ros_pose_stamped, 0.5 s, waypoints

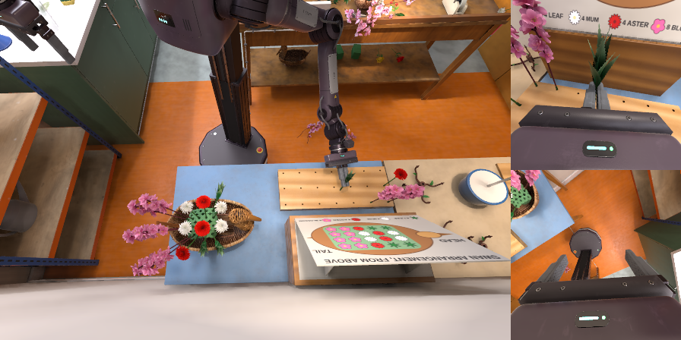R 402 -191 536, 0 -1 -100, 0 -100 1, 110. L 259 683 101, 78 51 -36, 54 -84 -3, 2. Base. Camera 659 493 960, -34 -16 -92, -39 92 -2
right_pose: {position: {x: 0.4015, y: -0.1909, z: 0.5365}, orientation: {x: 1.000, y: 0.000, z: 0.000, w: 0.003}}
right_gripper: {position: 0.1100}
left_pose: {position: {x: 0.2594, y: 0.6834, z: 0.1011}, orientation: {x: -0.795, y: -0.223, z: -0.537, w: 0.172}}
left_gripper: {position: 0.0025}
base: {forward: 0.0000, left: 0.0000, turn_left: 0.000}

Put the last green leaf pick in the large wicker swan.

right_pose: {position: {x: 0.4014, y: -0.1908, z: 0.5365}, orientation: {x: 1.000, y: 0.000, z: 0.001, w: 0.003}}
left_pose: {position: {x: 0.3423, y: 0.5040, z: 0.1138}, orientation: {x: -0.777, y: -0.215, z: -0.565, w: 0.174}}
left_gripper: {position: 0.0004}
base: {forward: 0.0000, left: 0.0001, turn_left: 0.000}
